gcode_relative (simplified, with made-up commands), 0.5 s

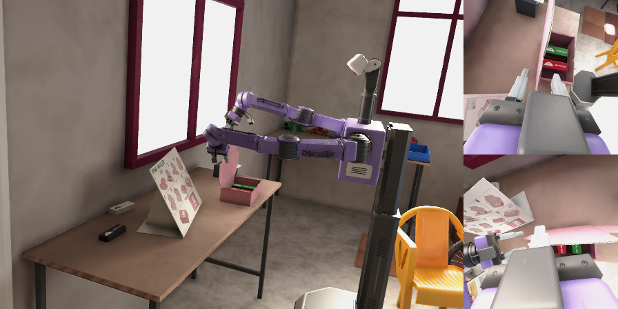R 711 44 321, 42 23 -88, -1 -97 -26, 0. L 677 160 228, -1 -72 -69, -100 1 1, 48. Base. Camera 128 2058 731, 25 -94 -23, -96 -27 9

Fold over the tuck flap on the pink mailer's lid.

T1 G91 G1 X0.0 Y0.0 Z0.0 A0.0 B0.0 C0.0 S3.9
T2 G91 G1 X0.5 Y-27.1 Z-26.4 A0.0 B0.0 C0.0 S40.4
